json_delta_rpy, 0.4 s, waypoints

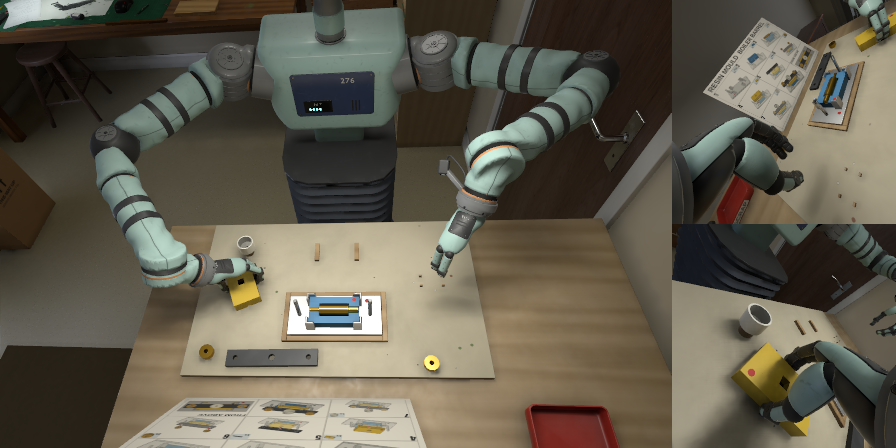R 498 -205 907, 0 0 -100, -41 91 0, 50, tips 13 10 105, 20 72 105, 5 72 105. L 520 211 1031, 0 0 -100, -86 50 0, 26, tips 12 -20 104, 20 -58 105, 6 -58 106. Base. Camera 907 63 1683, -59 -7 -81, -2 100 -7

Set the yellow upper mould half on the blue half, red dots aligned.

{"right": {"position": {"x": -0.2, "y": 0.0, "z": 8.6}, "grip": 0.43, "thumb": {"thumb_x": 3.1, "thumb_y": 41.3, "thumb_z": -14.8}, "index": {"index_x": -1.8, "index_y": -24.1, "index_z": -4.0}, "middle": {"middle_x": -0.7, "middle_y": -22.0, "middle_z": -6.0}}, "left": {"position": {"x": -0.2, "y": 0.2, "z": 0.0}, "thumb": {"thumb_x": 0.1, "thumb_y": 0.1, "thumb_z": 0.0}, "middle": {"middle_x": 0.0, "middle_y": 0.1, "middle_z": 0.0}}, "base": {"forward": 0.0, "left": 0.1, "turn_left": 0.0}}
